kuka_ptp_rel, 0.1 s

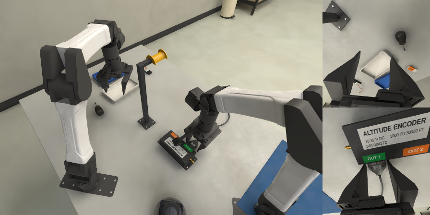R joints 44 12 113 54 90 81, 253 -58 27, 1 0 -100, 60 80 1, 51. L joints 1 25 72 83 91 1, 399 297 128, 0 1 -100, -1 100 1, 75. Camera -84 13 641, 63 11 -77, 17 -99 0

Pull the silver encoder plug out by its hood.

R: PTP_REL {A1 -0.03, A2 0.08, A3 -0.08, A4 0.10, A5 -0.06, A6 -0.04}
R: GRIP(29.1)
